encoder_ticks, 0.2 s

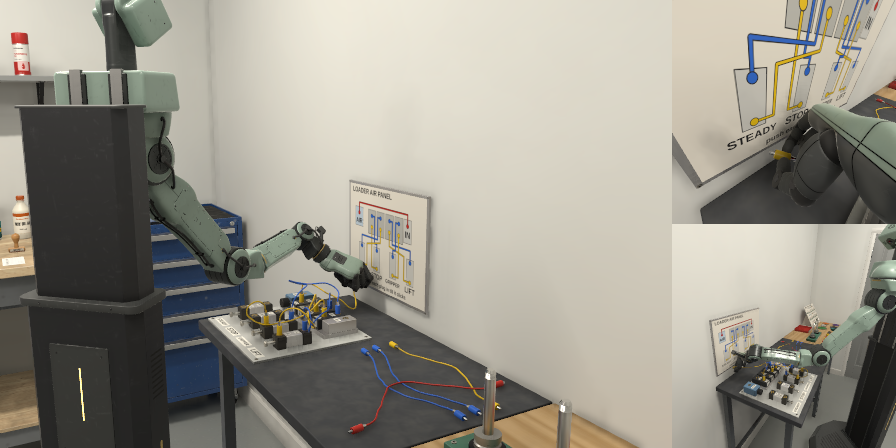R joints 17 37 62 -42 -72 100, 763 -340 55, 46 -18 -87, -24 -97 7, 1, tips 22 42 128, 24 70 130, 8 54 76, -14 52 67. Torso joints 668. Base. Camera -1187 -768 651, 95 24 -19, 25 -97 0
2237,2464,2757,1575,1233,3188,1,22,42,128,24,70,130,8,54,76,-14,52,67,668,0,0,2048

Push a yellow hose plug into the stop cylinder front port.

2218,2418,2883,1538,1203,3085,0,24,51,124,26,61,126,8,53,76,-14,52,68,668,0,0,2048
